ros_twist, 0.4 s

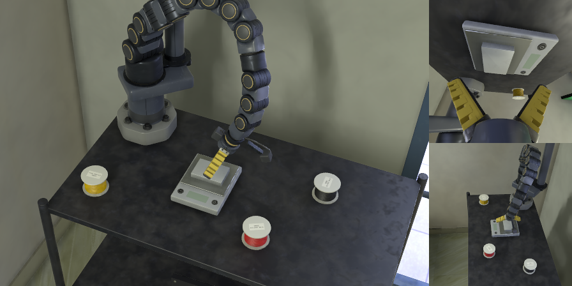R 285 90 98, -30 -32 -90, 73 -68 0, 88. Camera 1449 -421 1368, -66 29 -69, 38 93 2

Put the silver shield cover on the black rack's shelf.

twist: {linear: {x: -0.024, y: -0.002, z: -0.046}, angular: {x: -0.06, y: 0.05, z: -0.06}}
gripper: {position: 0.088}
